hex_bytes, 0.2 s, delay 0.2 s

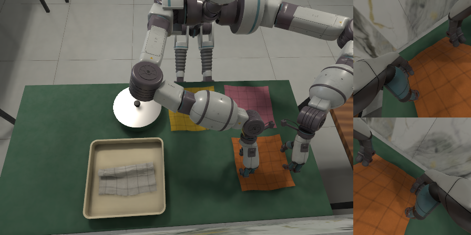R 368 1006 251, 0 100 7, 8 7 -99, 55, tips 21 21 153, 30 96 155, 6 96 155. L 575 1006 273, 0 100 6, -8 -6 100, 55, tips 21 -21 153, 30 -96 155, 5 -97 154. Base. Camera 1850, 5 90 42, 100 -5 0

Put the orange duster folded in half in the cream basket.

7FF80485480080080088A8008008008008008008008008008007FC85280080080087D800800800800800800800800800800800800
